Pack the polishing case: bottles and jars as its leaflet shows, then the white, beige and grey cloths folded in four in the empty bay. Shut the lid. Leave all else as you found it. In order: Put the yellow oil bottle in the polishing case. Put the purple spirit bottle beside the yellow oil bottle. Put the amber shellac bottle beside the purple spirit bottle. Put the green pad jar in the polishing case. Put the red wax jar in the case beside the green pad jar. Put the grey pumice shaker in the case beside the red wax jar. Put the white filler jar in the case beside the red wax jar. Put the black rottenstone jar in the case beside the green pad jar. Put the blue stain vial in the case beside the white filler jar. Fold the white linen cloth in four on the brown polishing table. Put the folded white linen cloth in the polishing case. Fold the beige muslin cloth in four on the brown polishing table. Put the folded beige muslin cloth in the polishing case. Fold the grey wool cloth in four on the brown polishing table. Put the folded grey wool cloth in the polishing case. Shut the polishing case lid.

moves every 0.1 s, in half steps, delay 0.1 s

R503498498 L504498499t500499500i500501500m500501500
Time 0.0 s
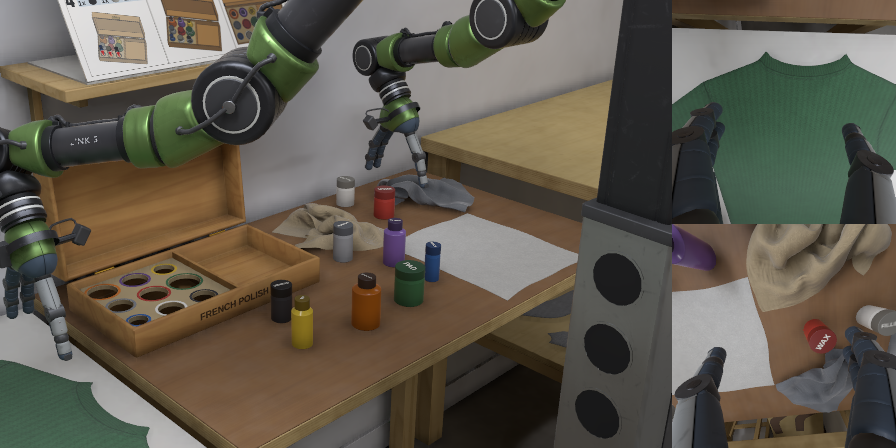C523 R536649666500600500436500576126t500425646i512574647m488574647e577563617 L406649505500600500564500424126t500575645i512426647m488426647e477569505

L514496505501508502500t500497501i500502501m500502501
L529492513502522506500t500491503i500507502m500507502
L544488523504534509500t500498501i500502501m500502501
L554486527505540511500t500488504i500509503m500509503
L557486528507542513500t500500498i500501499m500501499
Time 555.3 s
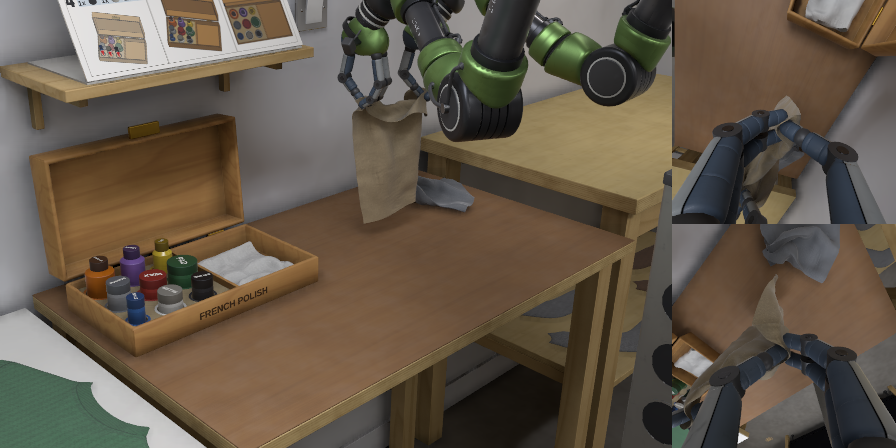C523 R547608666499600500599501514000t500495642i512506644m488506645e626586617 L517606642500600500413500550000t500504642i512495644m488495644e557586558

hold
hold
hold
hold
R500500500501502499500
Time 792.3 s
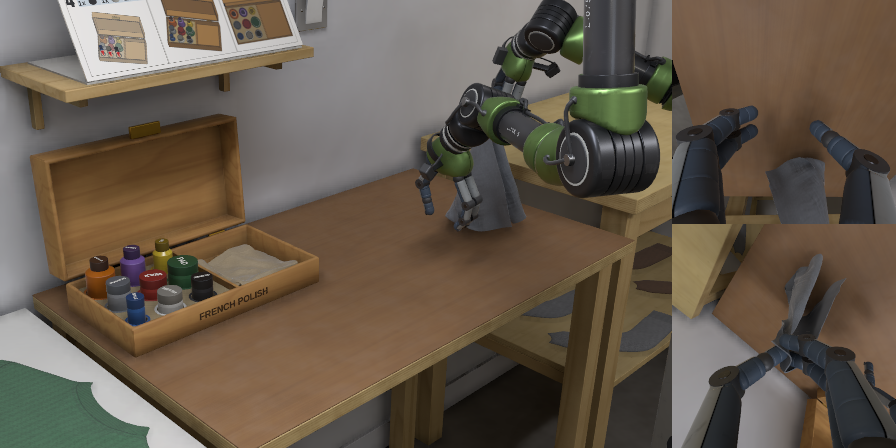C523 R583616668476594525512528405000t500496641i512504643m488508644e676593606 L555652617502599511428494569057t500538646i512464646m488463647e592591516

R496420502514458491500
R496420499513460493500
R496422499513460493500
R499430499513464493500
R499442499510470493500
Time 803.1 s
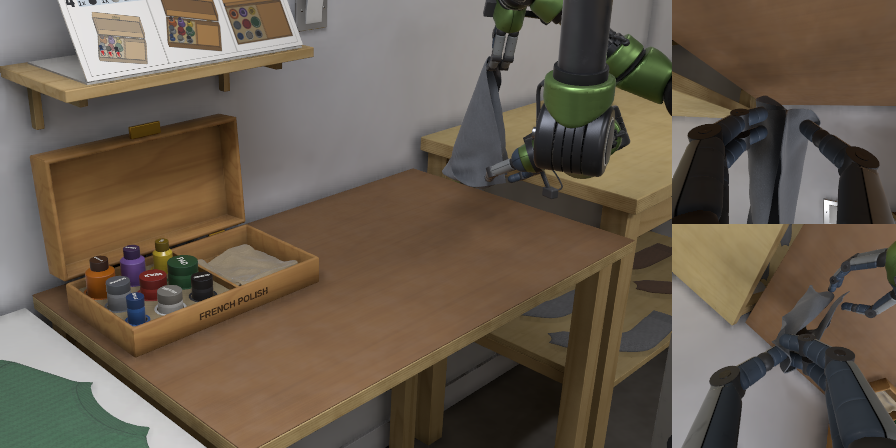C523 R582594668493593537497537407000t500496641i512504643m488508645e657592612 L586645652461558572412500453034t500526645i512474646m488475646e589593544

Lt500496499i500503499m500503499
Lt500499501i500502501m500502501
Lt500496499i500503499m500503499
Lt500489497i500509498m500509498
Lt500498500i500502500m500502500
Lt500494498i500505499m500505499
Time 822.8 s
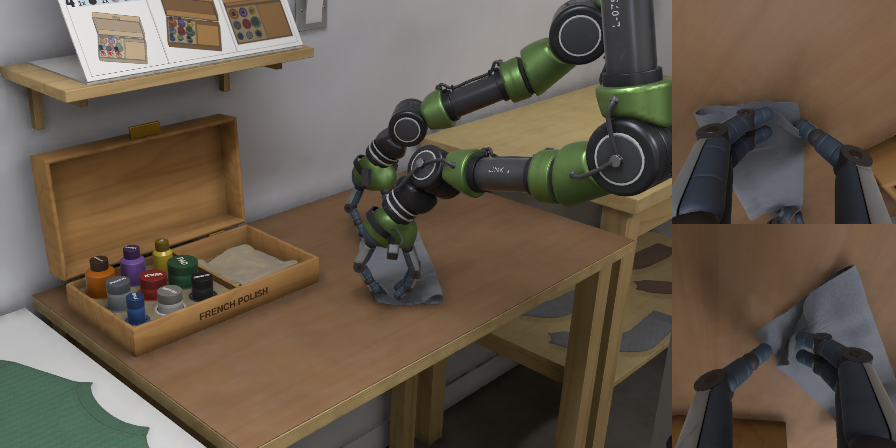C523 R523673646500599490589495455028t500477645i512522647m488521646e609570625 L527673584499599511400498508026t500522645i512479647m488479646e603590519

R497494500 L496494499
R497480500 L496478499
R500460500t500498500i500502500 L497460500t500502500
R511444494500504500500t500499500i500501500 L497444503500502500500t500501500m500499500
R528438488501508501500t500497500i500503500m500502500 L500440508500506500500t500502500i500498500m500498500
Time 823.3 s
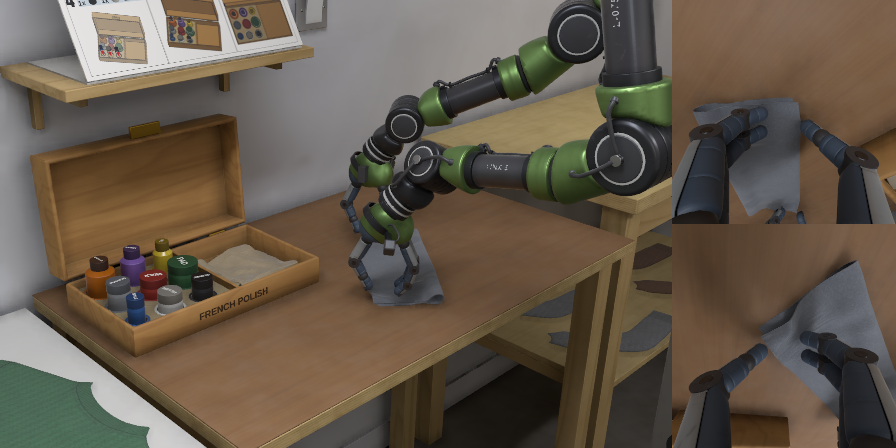C523 R522671646500599490589495455036t500473646i512526647m488526646e610570624 L525670584499599511400498508036t500527646i512474647m488474646e603590520

R552448480502514504500t500498500 L499448513500512500500
R573462473503520506500t500497500i500504500m500504500 L500460514501516499500t500502500i500498500m500498500
R586474468503524506500 L500470517501520499500m500498500
R588478468503526506500t500496500i500504500m500504500 L502476518504522498500t500502500i500498500m500497500
R588480468502526507500 L500478520504522498500t500502500i500498500m500498500
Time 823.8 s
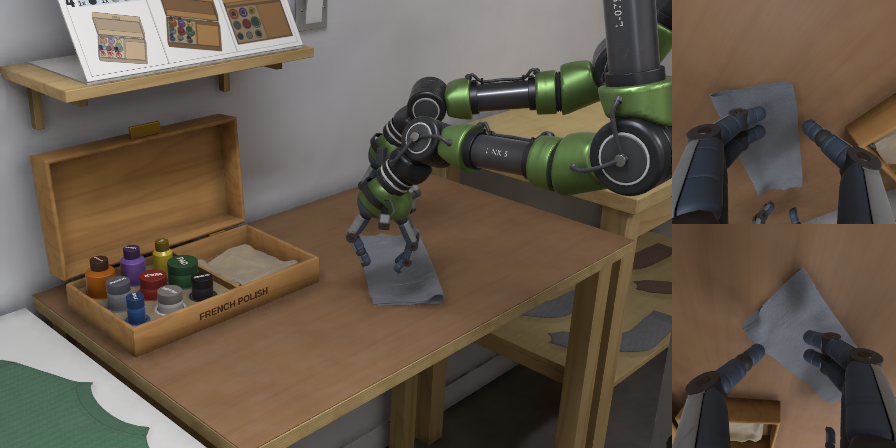C523 R532661642497600491584498446043t500469646i512530647m488530646e630584618 L525660587501599511401499516040t500529646i512472647m488472647e604590519

R590482470502526507500t500496500i500503500m500504500 L500480520504522498500t500503500i500497500m500498500
R590482467503526506500i500503500 L500478520503520500500t500502500
R588484468503526506500t500496500i500504500m500504500 L500478520503520500500t500502500i500497500m500498500
R584484470503524506500i500503500 L502480518503520500500i500498500m500498500
R577486471503522506500t500497500i500503500m500503500 L500482517501518499500t500502500m500498500
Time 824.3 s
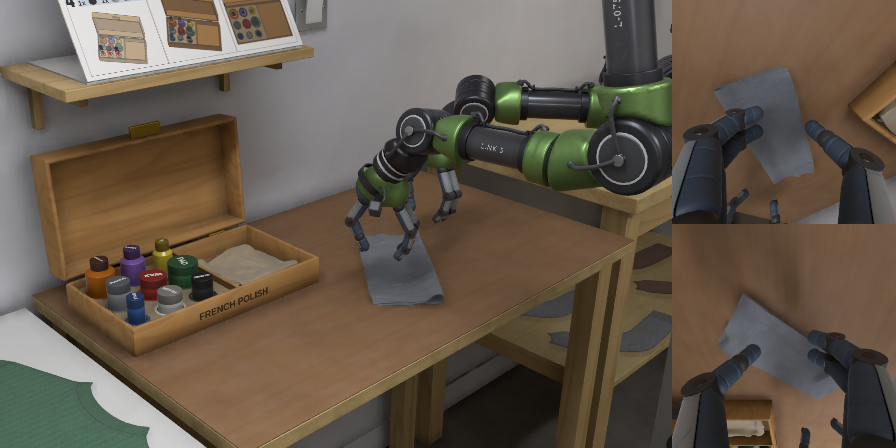C523 R550657635490599494572503431053t500465646i512534647m488534646e653592612 L525656591503599513405499532046t500532646i512469647m488469647e603590521

R567486476502520504500 L500484514501516499500i500499500
R553488479502516504500 L500486511501512499500
R534492488 L502492507501508499500
hold
R506498497500502500500
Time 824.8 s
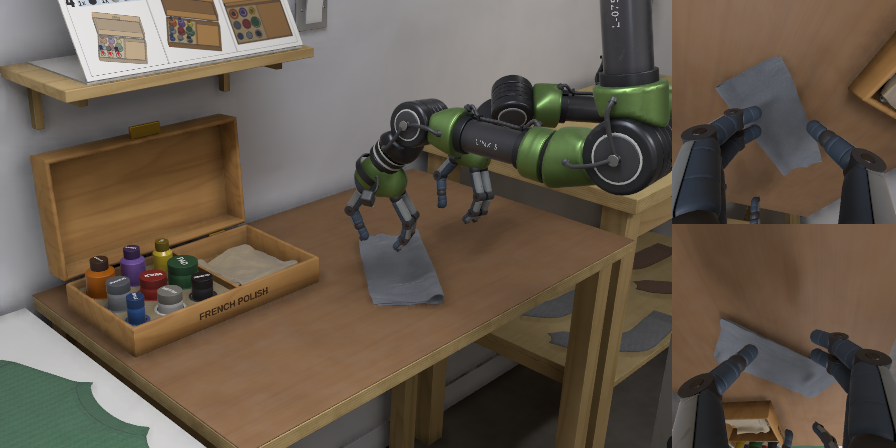C523 R563655630486599497562507422058t500462646i512537647m488537646e667593609 L525653594506599514409500542049t500534646i512467647m488468647e602591522

hold
hold
hold
hold
R507502484499514499500
R512506467496530499500t500506499i500496499m500496499
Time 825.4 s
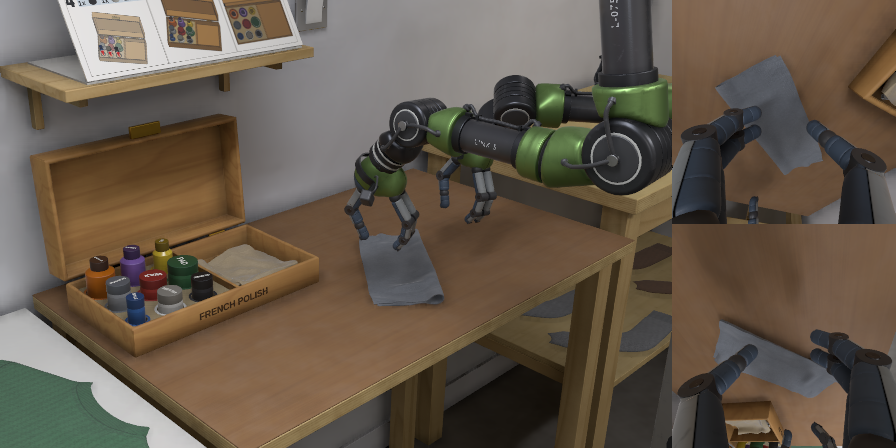C523 R563654630486599497561507421058t500462646i512537647m488537646e668593609 L525653594506599514409500542049t500534646i512467647m488468647e602591522

R514508456496540499500t500503500i500497500m500497500
R514508453496544499500t500506499i500495500m500495500
R514506453496546499500t500515497i500488499m500488499
R517506453496546499500t500504500i500495500m500496500
R517508453496546499500t500501501m500498500
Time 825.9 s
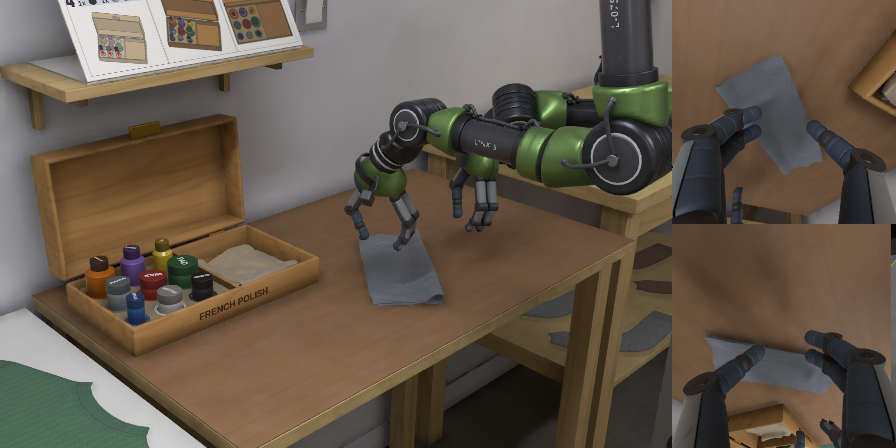C523 R566656621486599498536503407038t500473644i512528646m488528646e666593609 L525653594506599514409500542049t500534646i512467647m488468647e602591522

R517508453494544497500t500505500i500495500m500495500
R514508453494544497500t500501501i500498501m500498501
R515508456494542497500t500505499i500496499m500496500
R511506469497530497500t500497501i500501500m500501500
Rm500501500
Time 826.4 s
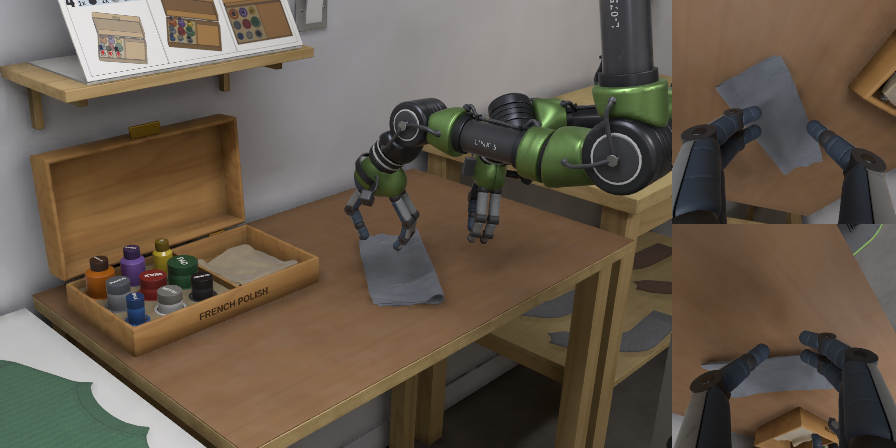C523 R569658612487599499505500400032t500476645i512524646m488525646e662593608 L525653594506599514409500542049t500534646i512467647m488468647e602591522

Rt500497501
L503498500
R503498500
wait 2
L503498500 B500501500
R504500501 L504498501 B500502500
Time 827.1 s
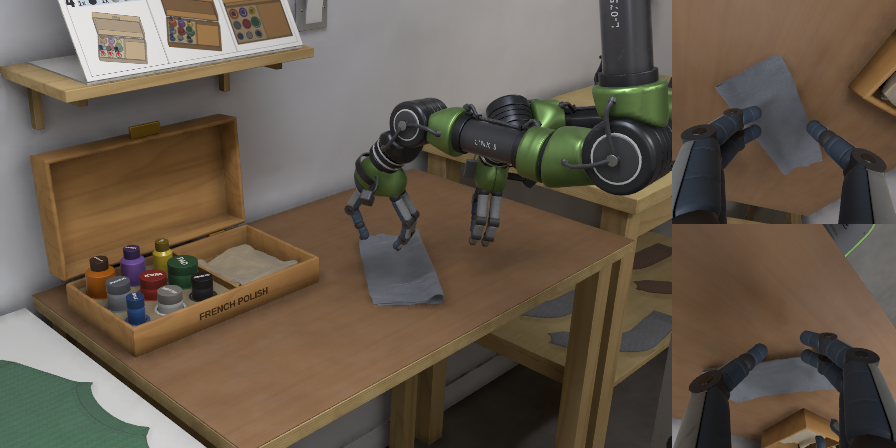C523 R569658611488599499501499400036t500473646i512526646m488526646e661593607 L525653594506599514409500542049t500534646i512467647m488468647e602591522

R506500503 L506498503 B500503500
R507500504 L509500503 B500503500
R509498505 L510500504 B500504500
R511498505 L511498505 B500505500
R513498507 L512498508 B500506500
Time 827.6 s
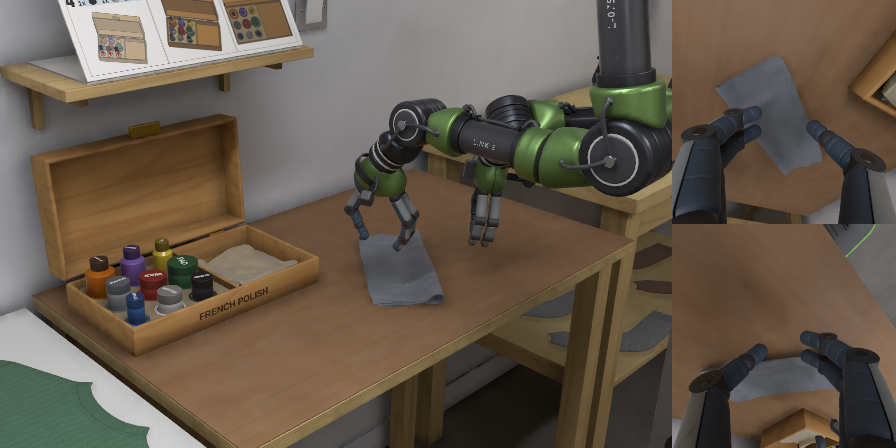C523 R569658611488599499501499400036t500473646i512526646m488526646e661593607 L525653594506599514409500542049t500534646i512467647m488468647e601591521

R514500508 L513498510 B500506500
R514500511 L514500511 B500507500
R516500512 L517500511 B500507500
R517498514 L517500511 B500508500
R519498512 L520498514 B500509500
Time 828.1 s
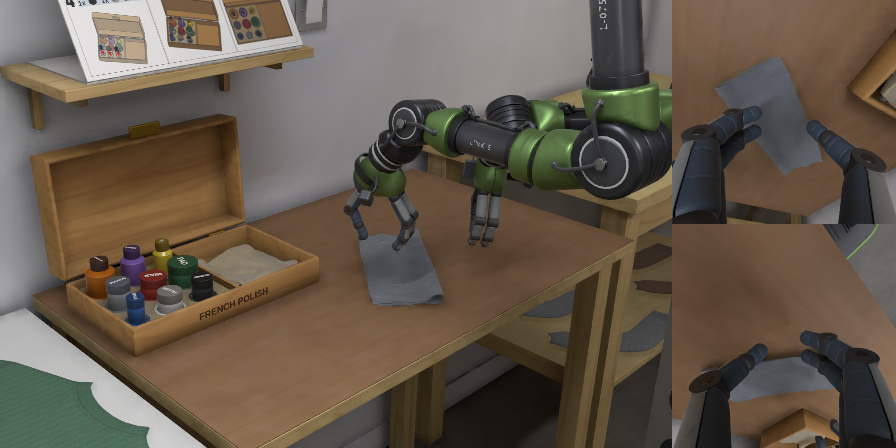C523 R569658610488599499501499400036t500473646i512526646m488526646e661593605 L524653594506599514409500542049t500534646i512467647m488468647e597591518

R520498514 L520498514 B500510500
R522500515 L522498515 B500510500
R523500516 L523500516 B500511500
R524500518 L524498518 B500512500
R526500519 L525498521 B500512500
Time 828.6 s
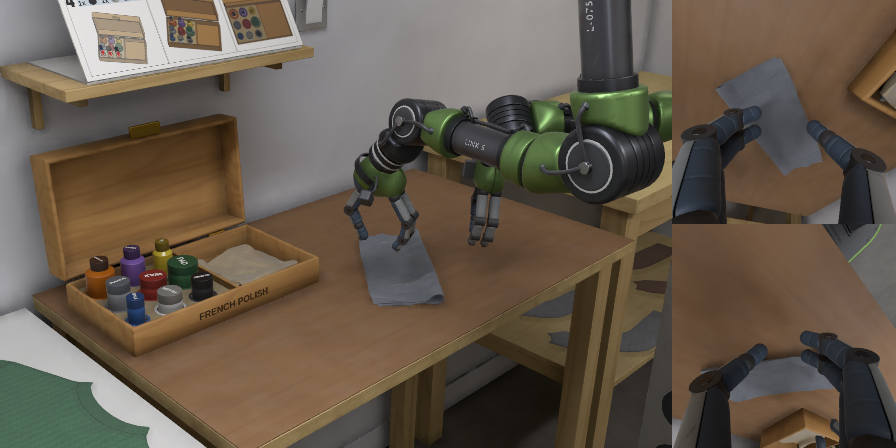C523 R569658610488599499501499400036t500473646i512526646m488526646e661593602 L524653594506599514409500542049t500534646i512467647m488468647e592590513

R526498519 L525498521 B500513500
R527498521 L527500521 B500513500
R529498522 L527500521 B501514500
R529500522 L529500522 B501514500
R529500525 L530498523 B500515500
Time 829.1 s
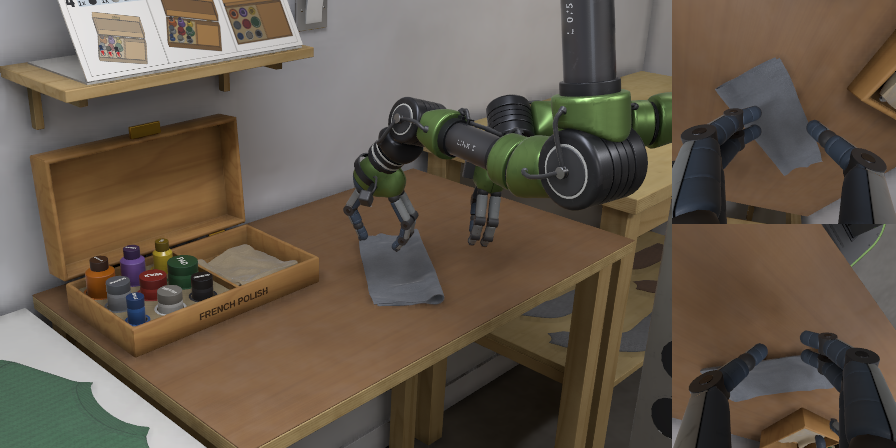C523 R569658610488599499501499400036t500473646i512526646m488526646e661593598 L524653594506599514409500542049t500534646i512467647m488468647e585591507

R529500525 L532498525 B500515500
R532500525 L532498525 B500516500
R533500523 L532498525 B500516500
R532498525 L533498526 B500516500
R535498525 L533498526 B500516501
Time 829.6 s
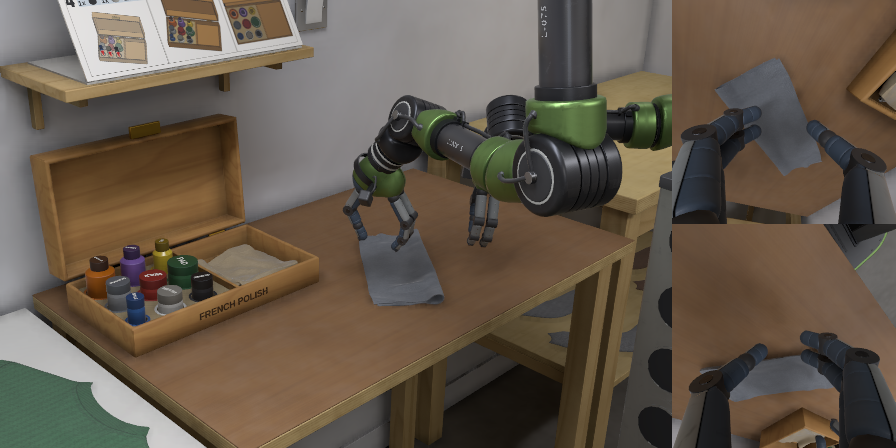C523 R568658610488599499501499400036t500473646i512526646m488526646e661593592 L524653593506599514409500542049t500534646i512467647m488468647e575591502

R535498527 L535500527 B500517500
R535500527 L535500527 B500517500
R535500527 L535500527 B500518500
R535500527 L535500527 B500518500
R536500526 L535498527 B500518500
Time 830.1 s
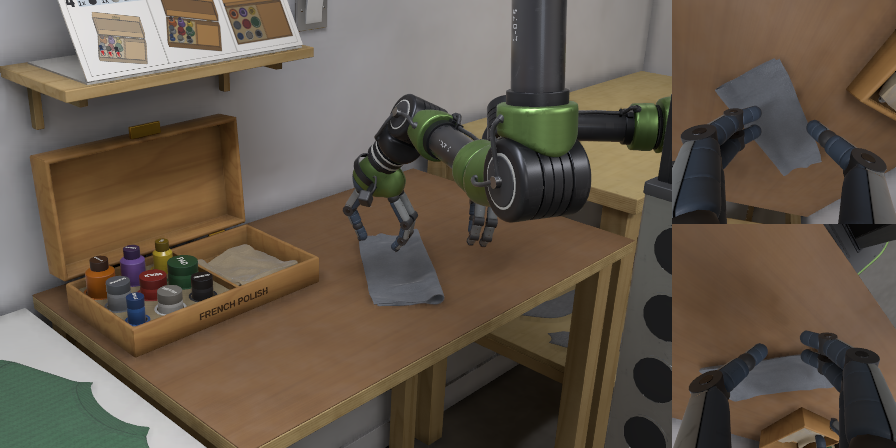C523 R568658610488599499501499400036t500473646i512526646m488526646e660592585 L524653593506599514409500542049t500534646i512467647m488468647e565591497

R535498527 L535498527 B500517500
R536498529 L535498527 B500517500
R536500529 L536500529 B500517500
R536500529 L536500529 B500518500
R535500527 L535498527 B500518500
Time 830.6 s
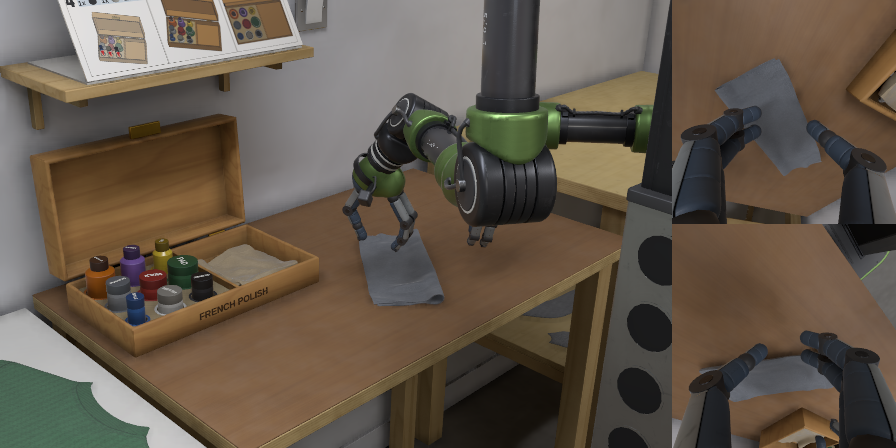C523 R569658610488599499501499400036t500473646i512526646m488526646e659590575 L524653593506599514409500542049t500534646i512467647m488468647e555592494

R535498527 L536498526 B501518500
R536500526 L533498526 B501517500
R535498527 L535500527 B500517500
R535500527 L535500527 B500517500
R536500526 L535498527 B500517500
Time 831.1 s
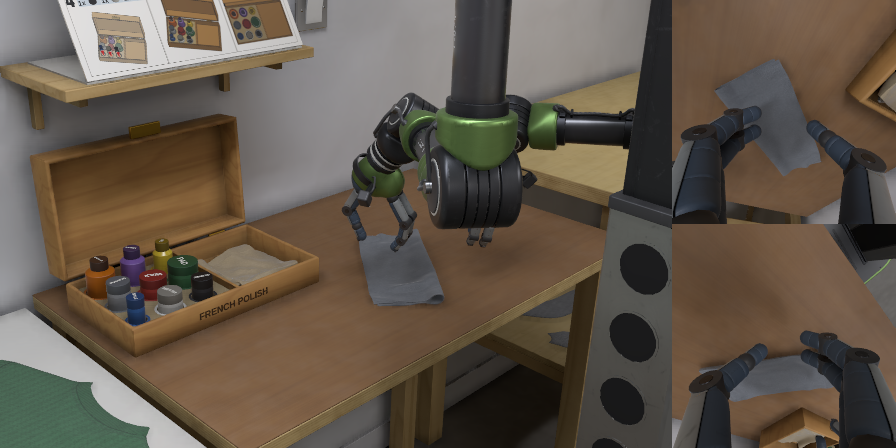C523 R568658610488599499501499400036t500473646i512526646m488526646e656589565 L524653593506599514409500542049t500534646i512467647m488468647e545593493

R533500526 L535498525 B500516500
R532498525 L532498525 B500516501
R532498525 L532498525 B500516501
R530498523 L532500525 B500516500
R530500523 L530500523 B500515499
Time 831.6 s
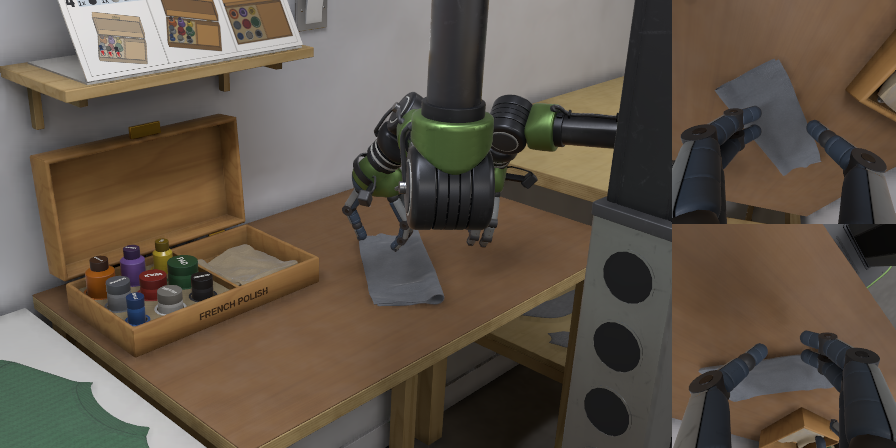C523 R568658610488599499501499400036t500473646i512526646m488526646e650587553 L524653593506599514409500542050t500534646i512467647m488468647e538593492

R529500522 L530498523 B500514500
R529500522 L529500522 B500514500
R529498522 L529498522 B500514500
R527498521 L526498522 B500513500
R526498519 L524500518 B500512500
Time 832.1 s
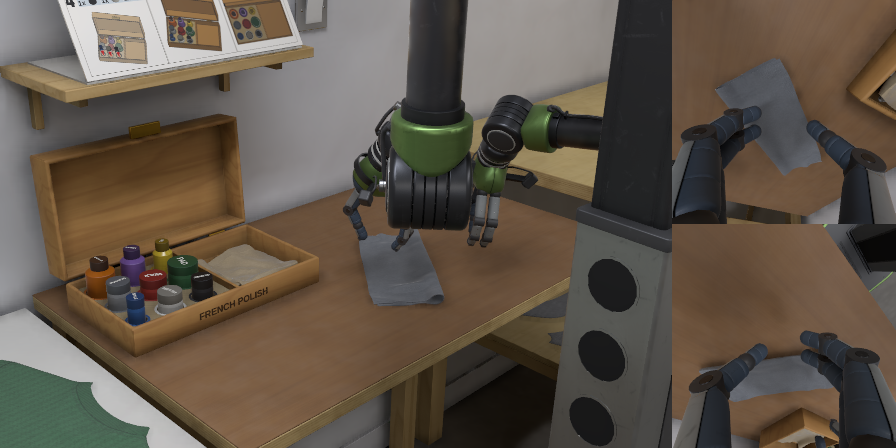C523 R568658610488599499501499400036t500473646i512526646m488526646e644587543 L524653593506599514409500542050t500534646i512467647m488468647e532593492

R523500519 L524500518 B500512500
R523500519 L524498518 B500512500
R522500518 L522498515 B501511500
R522498515 L520498517 B501510500
R520498514 L519500515 B500509500
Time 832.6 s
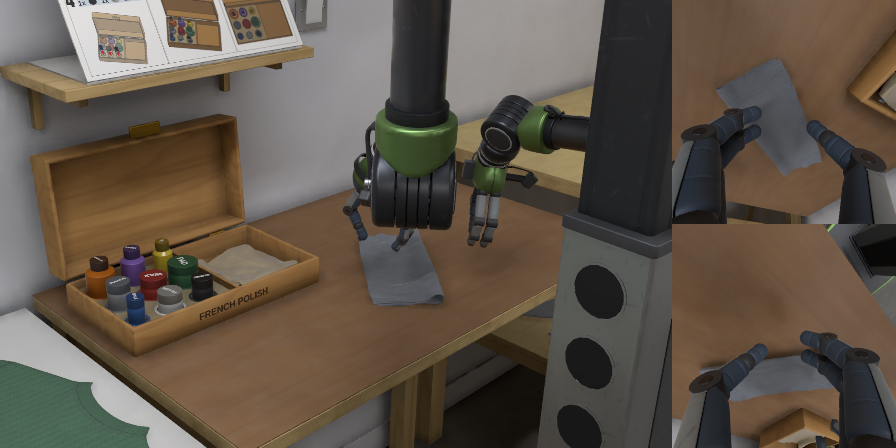C523 R568658610488599499501499400036t500473646i512526646m488526646e637586534 L524653593506599514409500542050t500534646i512467647m488468647e527593493

R517498514 L517500514 B500509500
R517498511 L517500511 B500508500
R516500510 L517498511 B500507500
R514500511 L514498511 B500506500
R513500510 L513498510 B500506500
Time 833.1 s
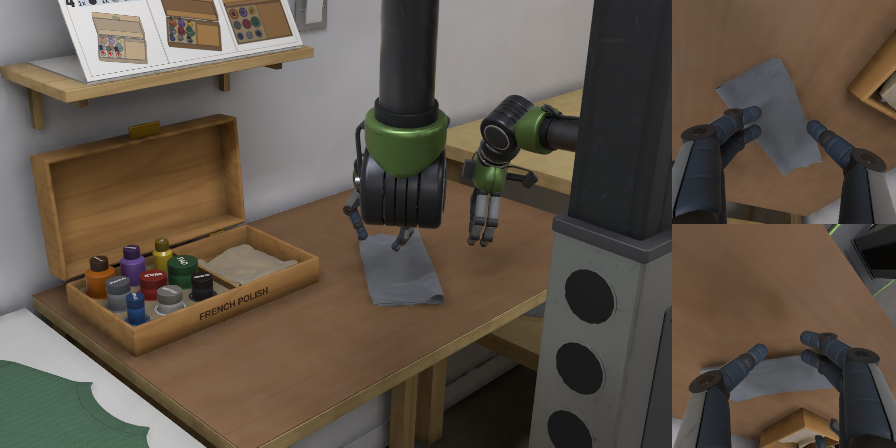C523 R569658610488599499501499400036t500473646i512526646m488526646e631586529 L524653594506599514409500542050t500534646i512467647m488468647e525593493

R512498508 L510500507 B500506500
R509498505 L509500505 B500505500
R507498504 L507498504 B500503500
R506500503 L507498504 B500502500
R506500503 B500502500
